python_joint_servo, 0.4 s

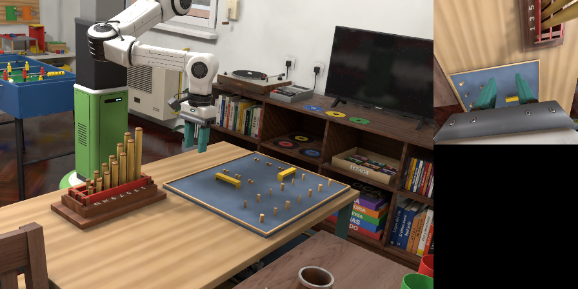R joints 84 71 -100 112 67 -89 -61, 740 -271 188, 1 -2 -100, -100 -2 -1, 42. Torso joints 542. Base. Camera 1621 -1225 658, -61 72 -33, 74 66 8
arm.servo_j([1.464, 1.236, -1.745, 1.950, 1.172, -1.547, -1.067])
arm.gripper.move(0.042)
torso.move(0.542)
base.move(0.000, 0.000, 0.000)

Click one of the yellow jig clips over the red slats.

arm.servo_j([1.311, 1.161, -1.765, 2.015, 1.103, -1.591, -0.851])
